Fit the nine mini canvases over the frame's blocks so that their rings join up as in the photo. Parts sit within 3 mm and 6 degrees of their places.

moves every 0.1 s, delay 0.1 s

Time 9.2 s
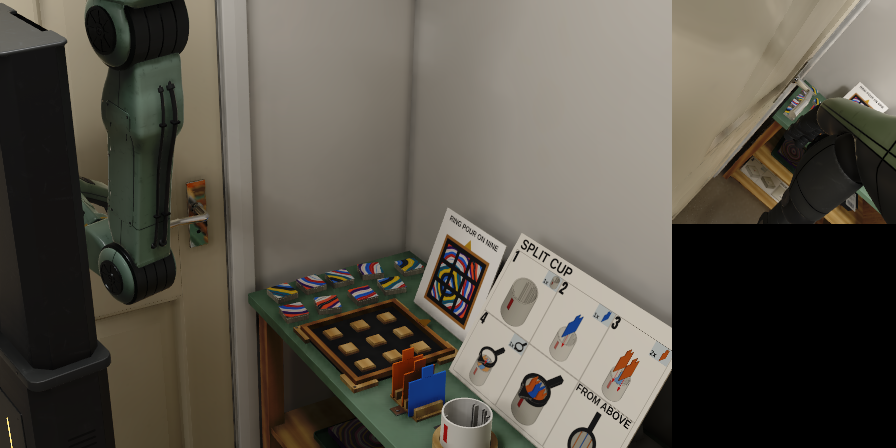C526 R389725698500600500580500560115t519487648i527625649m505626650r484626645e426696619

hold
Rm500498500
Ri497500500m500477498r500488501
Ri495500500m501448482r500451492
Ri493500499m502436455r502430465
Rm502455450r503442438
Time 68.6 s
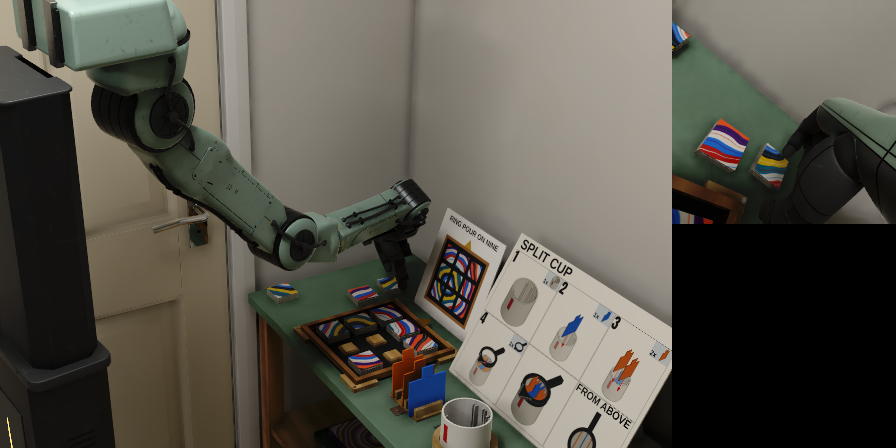C526 R536771755519598506468501595039t519516649i520596650m508553590r487548579e482700662

R497501511
R498500503
hold
hold
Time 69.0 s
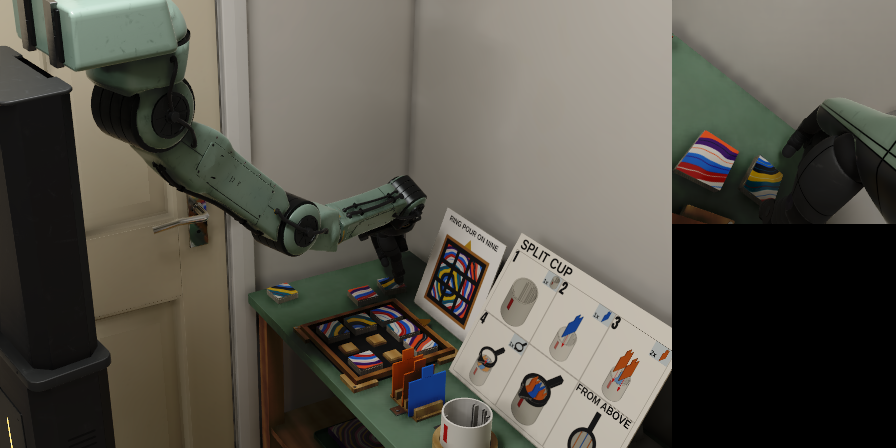C526 R535771758520598507468500595039t519516649i520596650m508553590r487548579e482698664

R500506501
R500511501
R500513500
R501513500
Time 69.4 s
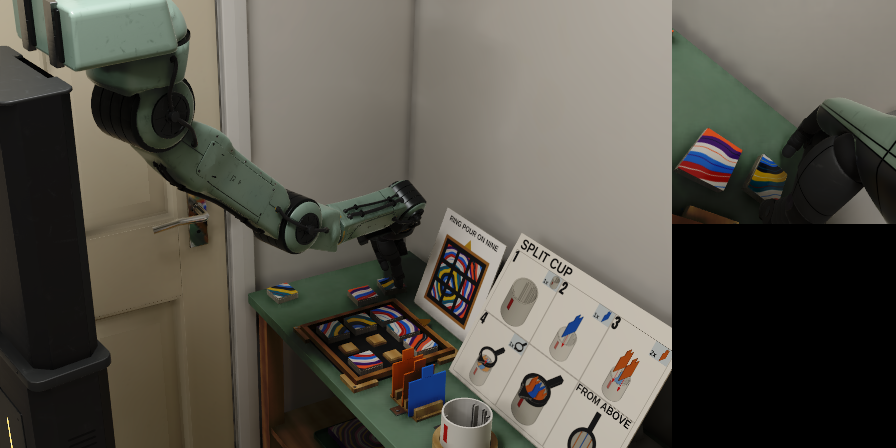C526 R535776758520598507468500595039t519516649i520596650m508553590r487548579e483696665

R500511500
R500507500
R500504500
hold
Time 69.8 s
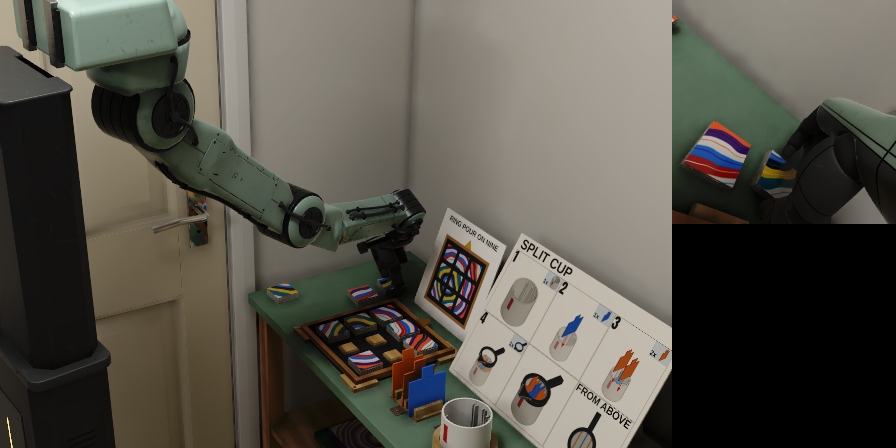C526 R535779758520598507468500595039t519516649i520596650m508553590r487548579e485695666

hold
Rt500501500i500498500
Rt500505500i500495500
Rt500508500i500492500
Rt500510500i500490500
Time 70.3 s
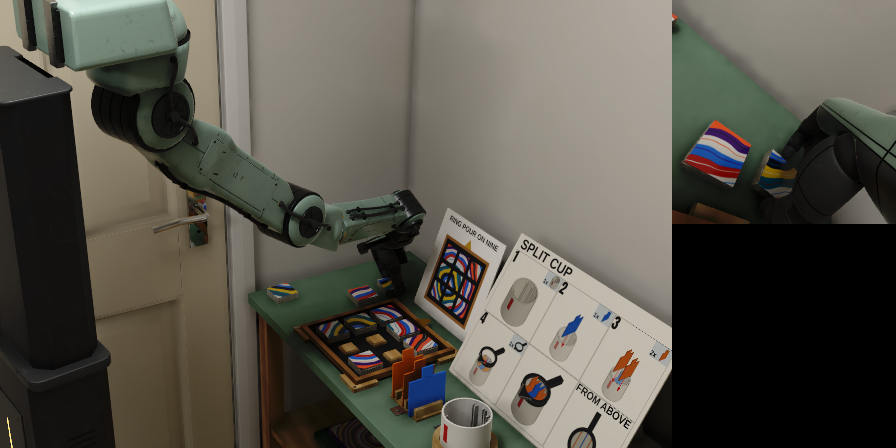C526 R535779758520598507468500595033t519520649i520591650m508553590r487548579e485695666

Rt500511500i500489500
Rt500499500i500499500
Rt501502499i501496499m500500499r500500499
Rt501507498i501492498m500500496r500500496
Rt501510498i501491498
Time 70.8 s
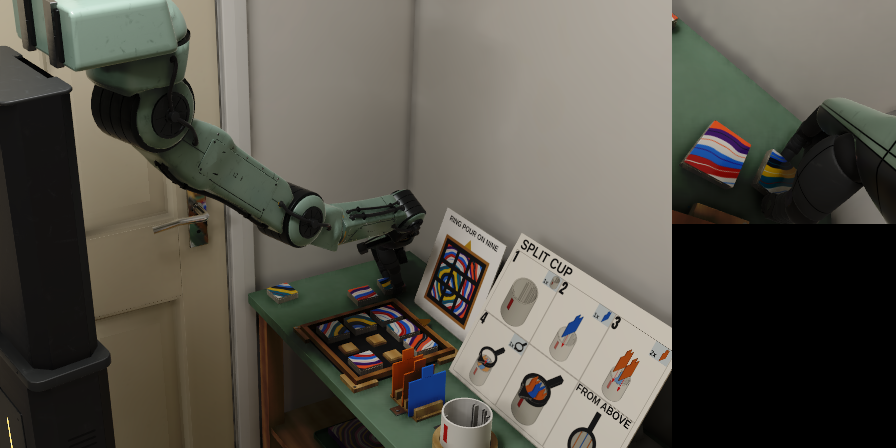C526 R535779758520598507468500595029t519522649i520588650m508553589r487548579e485695666

R500496499t501511498i501490498m500500496r500500496
R499491499500501500500i501490499m500500496r500500497
R499487498500502500500m500500496r500500497
R498484496500503500500m500500496r500501497
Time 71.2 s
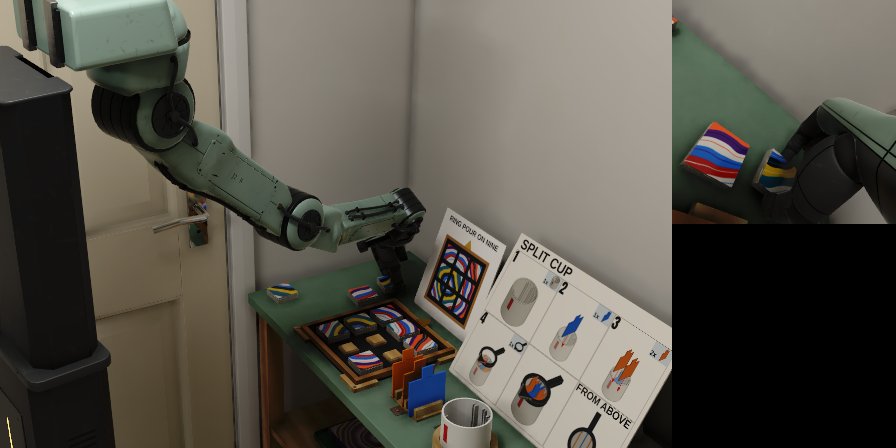C526 R535777758520598506469500595028t520524648i520588650m508553583r487548574e483698664

R496487489500507500500
R493491483500511500500m500500496r500501497
R492493480500512500500
R491493478499514500500m500501497r500501497
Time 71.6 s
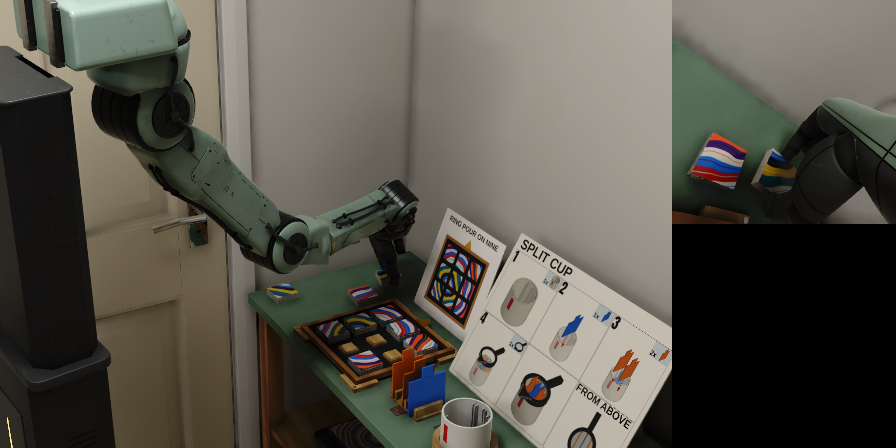C526 R533771752520598504481500598028t520524648i520588650m508553578r487550570e474708655

R489496473499518500500
R487498468500520500500
R486498466500521500500m500501499r500501499
R485499460499525500500
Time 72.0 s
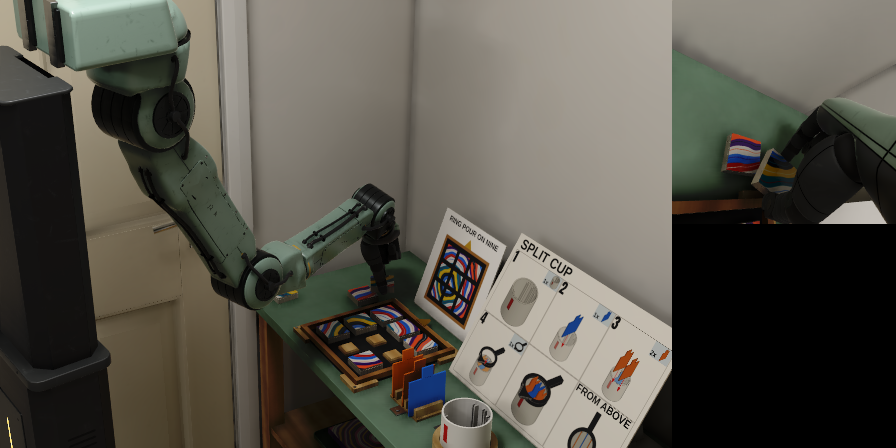C526 R528769739521598499509499600028t520524648i520588650m508554576r487551568e461718642

R483500454499530500500
R481502451499532500500
R481503451499531500500
R482504450499531500500
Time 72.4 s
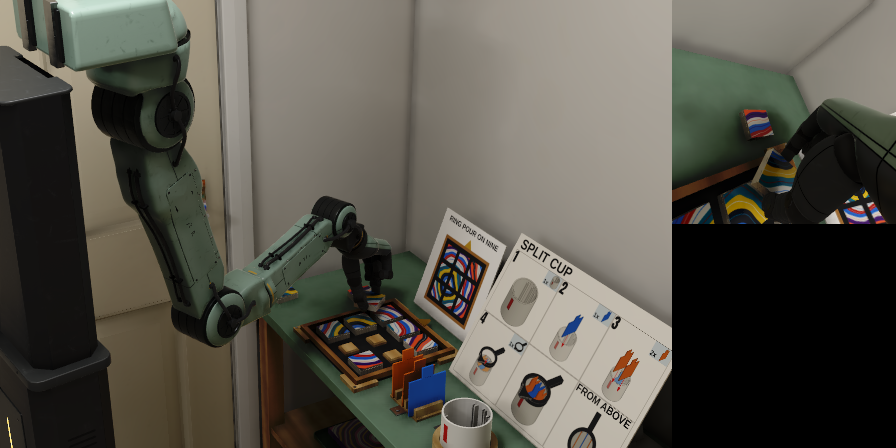C526 R520769718517598490551500586028t520524648i520588650m508555576r487551567e446725625

R482506450499532500500
R484506455498529500500
R489505468498520500500
R493504482499512500500
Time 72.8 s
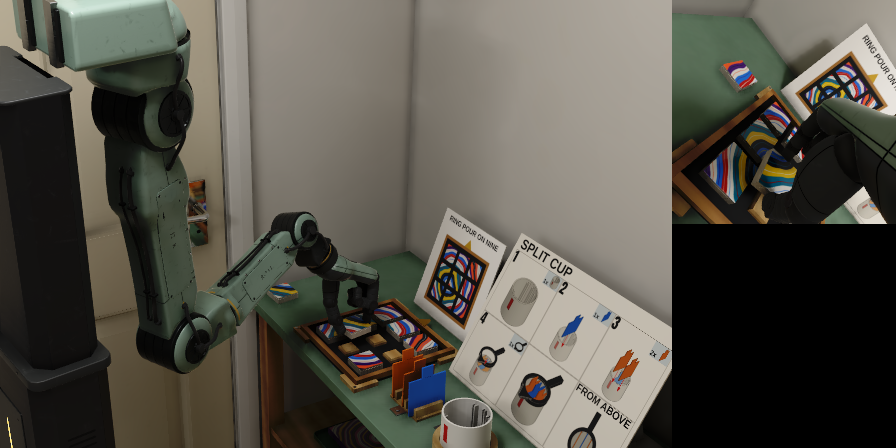C526 R512771697511598484583500555028t520524648i520588650m508555576r487551567e437727614

R497502493
R499501499498501500500
R500500500
Rt500509499
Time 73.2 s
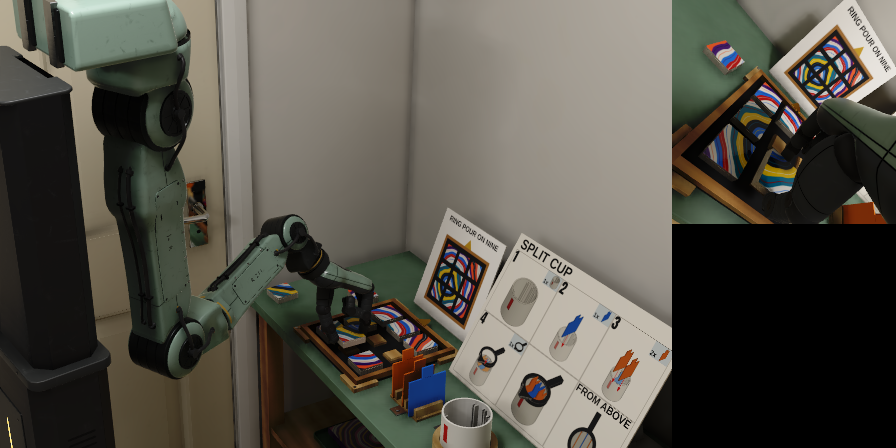C526 R511771694510598482587500549028t520524648i520588650m508555576r487551567e437727613

R500501500
R501504500500499500500
R501507500
R500508499500499500500
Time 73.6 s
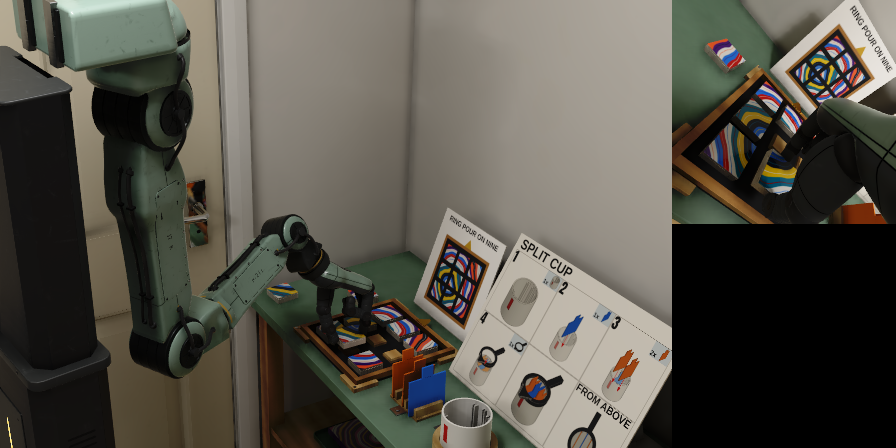C526 R511773694510598482587500550029t519523648i520587650m508555576r487551567e437727613

R500507499
R500506500
R500504500
hold
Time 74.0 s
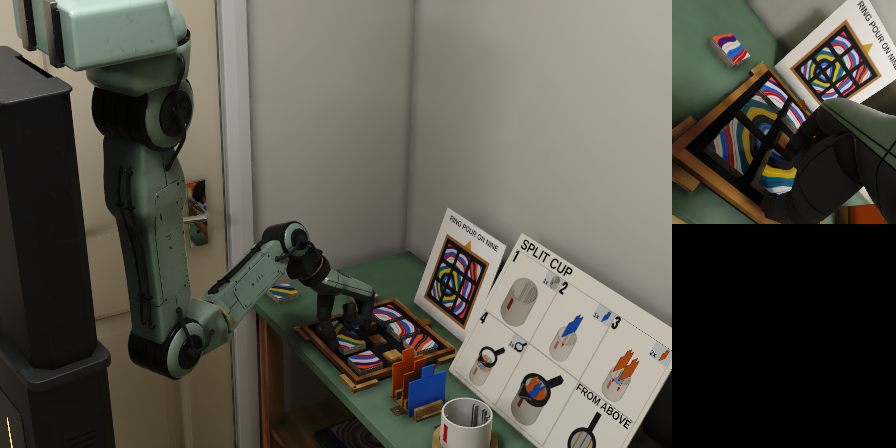C526 R511776694510598482586500550029t519523648i520587650m508555576r487551567e436727613

hold
R500501500t501508499i501491498
R500502500t500503500i500496500
Rt500499500i500501500
hold
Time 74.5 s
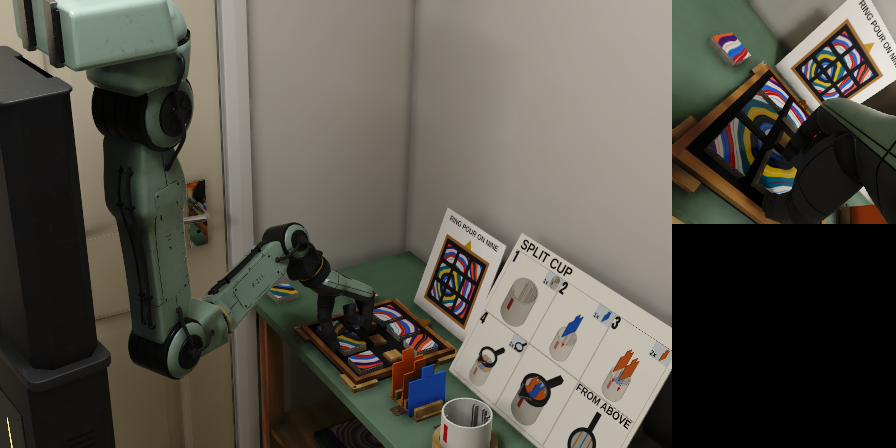C526 R512776694510598482586500550029t519524648i519589650m508555576r487551567e436727613

Rt500498500
Ri501500500
R500500499t500496500i500501500
R500498499t500491500i500506500m500499503r500499502
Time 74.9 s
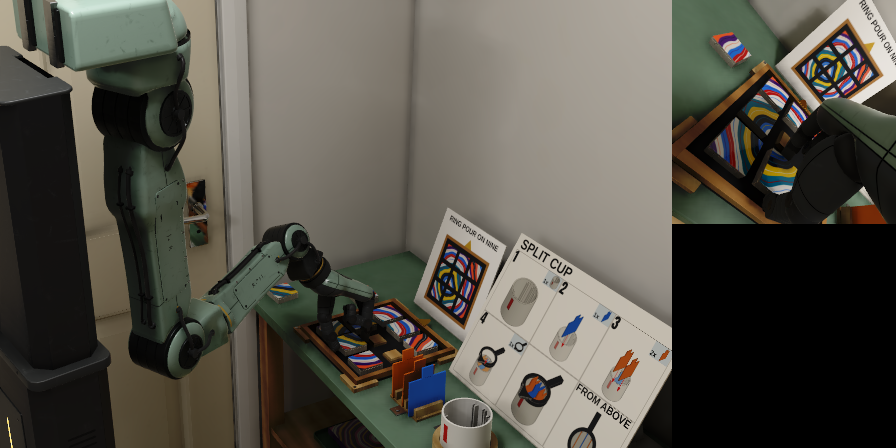C526 R512776694510598482586500550030t519523648i520591650m508555576r487551567e436727613

R499496500t501489500i500507499m500498508r500499506
R499495500t501489500i500504499m500498509r500497508
R500493501500498500500t501490501i500501500m500499508r500498508
R501490505501495500500t500501500i500499500m500500506r500499506
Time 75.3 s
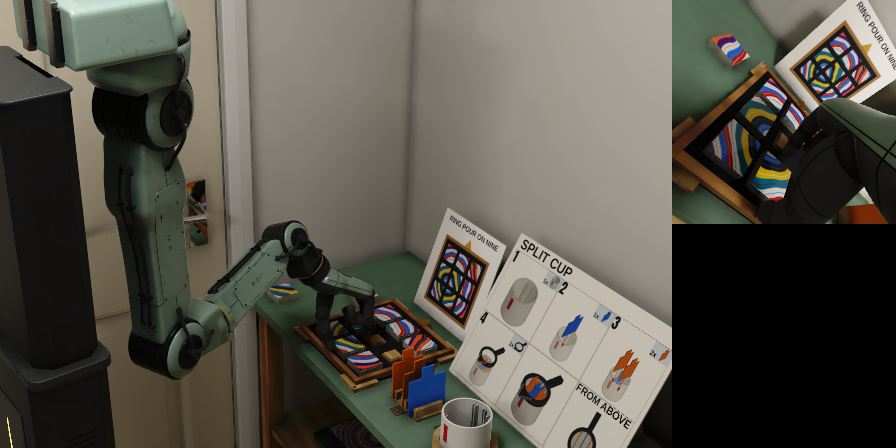C526 R511774694511598482586500552044t520512648i520597650m508552585r487548575e436727613

R502489516502488501500t500504500r500500504
R503490526502479502500t500505500
R504492532503472503500m500500501
R504495536504470503500
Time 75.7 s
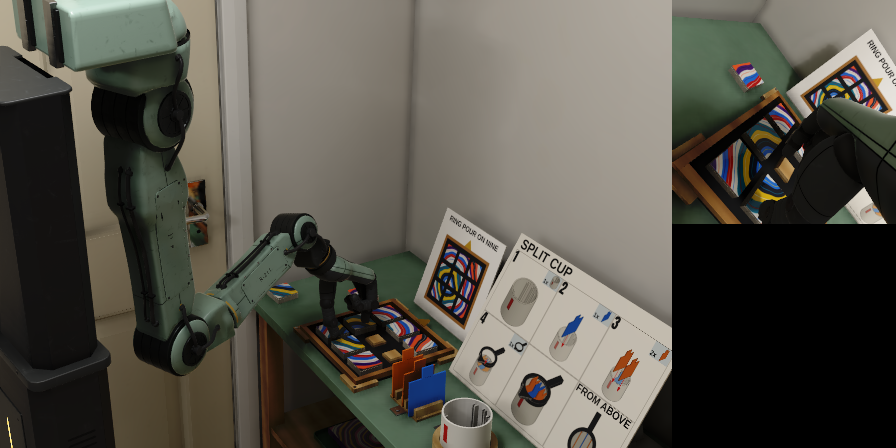C526 R512770705512599488567501574039t520516649i520596650m508552589r487548579e440727617

R505497537503469504500
R505498537503468504500
R506498537503468505500
R505500536502470505500
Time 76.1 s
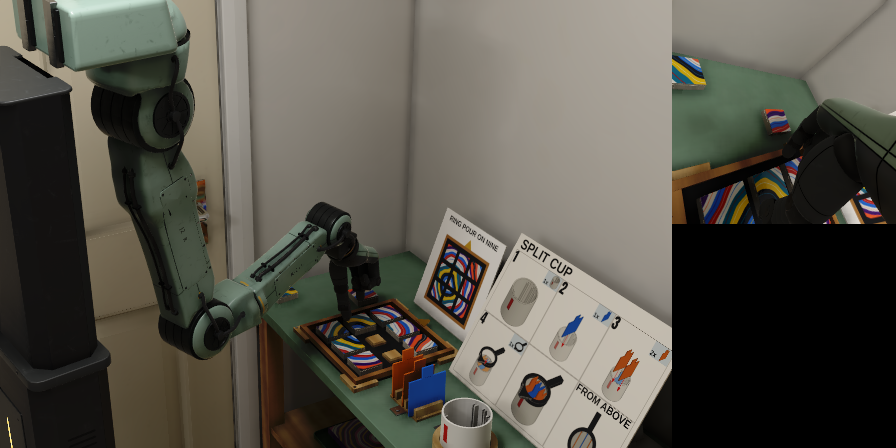C526 R514769721510599497524501597038t520516649i520596650m508552589r487548579e451724628

R505502536501471505500
R505503533501472505500
R505502529501476504500
R504502525500479503500
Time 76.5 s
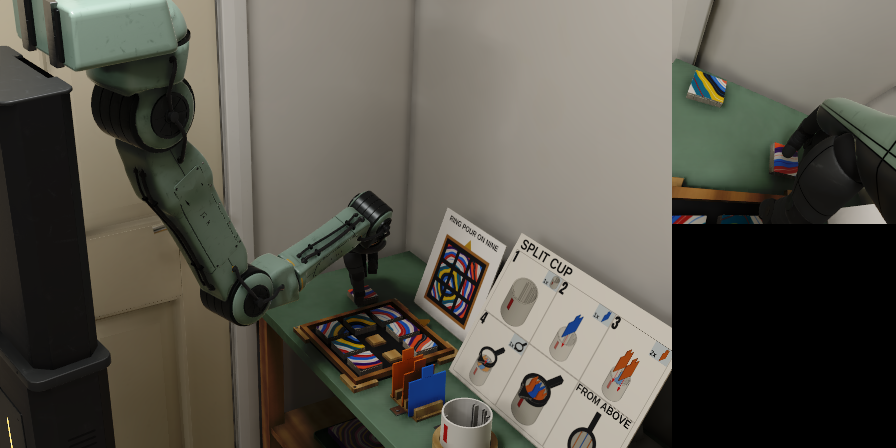C526 R516770736504600500483501598038t520516649i520596650m508552589r487548579e466716644

R503502523500480503500
R502502520500483503500
R502502516500487502500
R501501509500493501500
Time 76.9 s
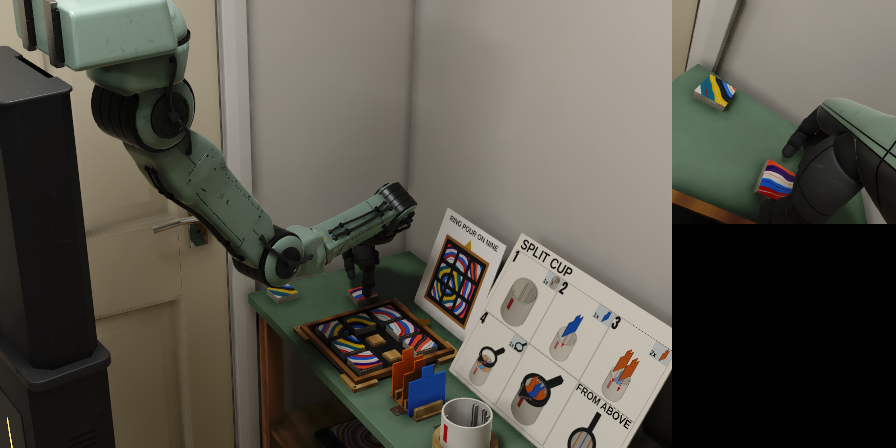C526 R517772745500600500457500590038t520516649i520596650m508552589r487548579e477706657

R500499503
hold
R500499500500500500500
hold
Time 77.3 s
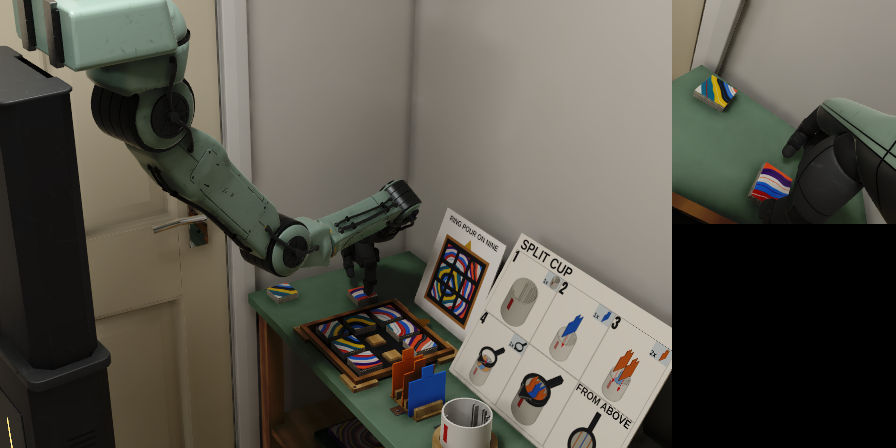C526 R517771746500600500456500590038t520516649i520596650m508552589r487548579e478704658

R500501501
R500505501
R499509501
R499512501
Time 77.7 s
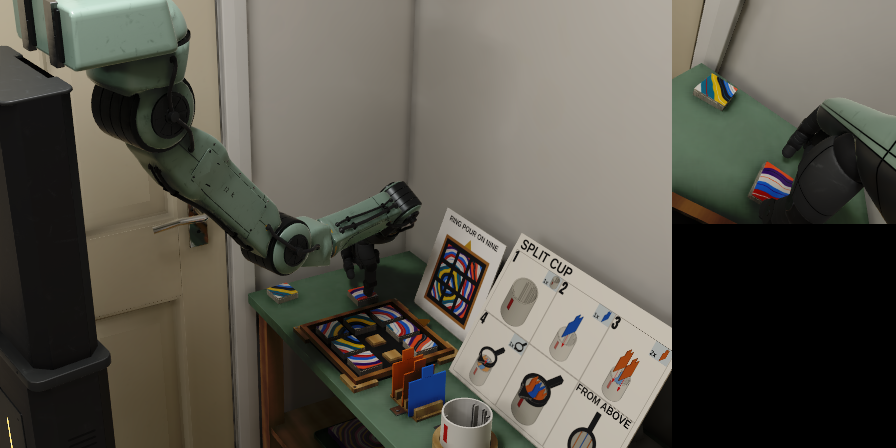C526 R517774746500600499456500590038t520516649i520596650m508552589r487548579e479704658

R500514501
R500512501
R500508500
R500504500
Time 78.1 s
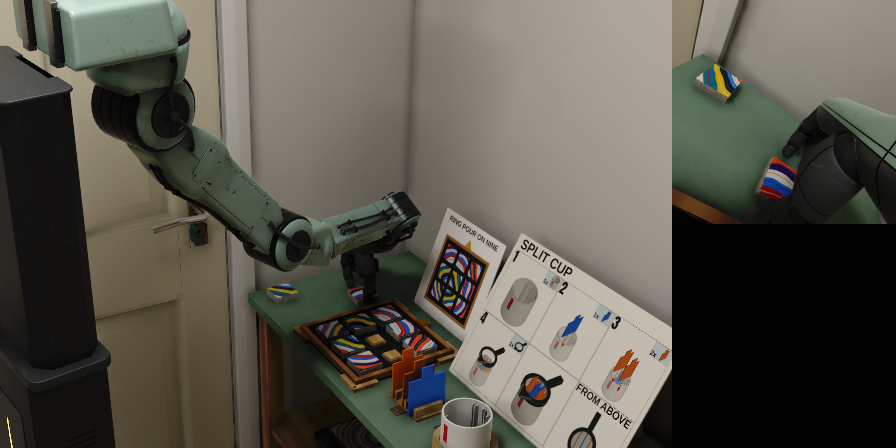C526 R517779747500600499455500590038t520516649i520596650m508552589r487548579e479703660

R500501500
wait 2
Ri500499500
Rt500504500i500496500
Rt500508500i500492500
